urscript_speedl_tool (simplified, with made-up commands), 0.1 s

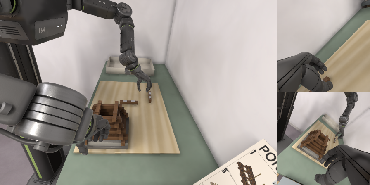R -101 314 255, 0 100 0, 13 0 99, 28, tips 13 19 105, 18 60 106, 3 59 105, -11 60 102, -23 61 92. L 59 433 743, 1 100 -1, -100 1 3, 27, tips 12 -19 105, 17 -59 106, 3 -59 106, -11 -60 103, -23 -61 92. Base. Camera 556, 4 52 85, 100 -8 0

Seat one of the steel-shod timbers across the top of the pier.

right: speedl(in_tool([0.000, 0.003, -0.001, 0.00, 0.00, 0.00]), a=5)
right: rq_move(169)
right: set_thumb([0.000, 0.000, 0.000])
right: set_index([0.000, 0.000, 0.000])
right: set_middle([0.000, 0.000, 0.000])
right: set_ring([0.000, 0.000, 0.000])
right: set_little([0.000, 0.000, 0.000])
left: speedl(in_tool([-0.185, -0.093, 0.127, -0.03, -0.08, -0.08]), a=5)
left: rq_move(169)
left: set_thumb([0.000, 0.000, 0.000])
left: set_index([0.000, 0.000, 0.000])
left: set_middle([0.000, 0.000, 0.000])
left: set_ring([0.000, 0.000, 0.000])
left: set_little([0.000, 0.000, 0.000])
set_base([0.000, 0.000, 0.00])
